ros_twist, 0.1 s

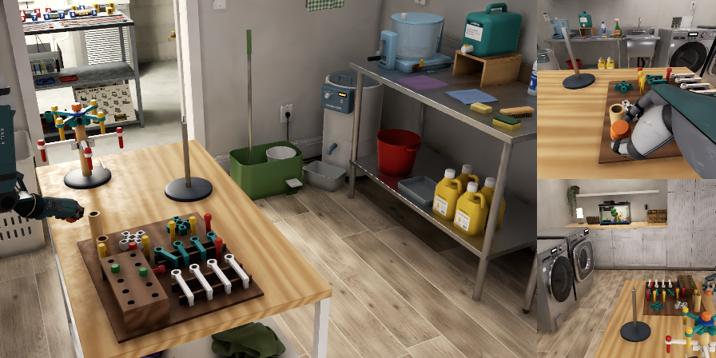R 504 77 135, 39 53 -75, 81 -59 0, 16, tips 14 25 124, 16 68 125, 7 45 62. Base. Camera 21 -1357 978, 58 68 -46, 76 -65 0

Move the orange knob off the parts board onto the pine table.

twist: {linear: {x: 0.132, y: 0.226, z: -0.004}, angular: {x: 0.03, y: -0.01, z: 0.44}}
gripper: {position: 0.001}
thumb: {thumb_x: 0.000, thumb_y: 0.000, thumb_z: 0.000}
index: {index_x: 0.000, index_y: 0.000, index_z: 0.000}
middle: {middle_x: 0.000, middle_y: 0.000, middle_z: 0.000}
cmd_vel: {linear: {x: 0.000, y: 0.000}, angular: {z: 0.00}}
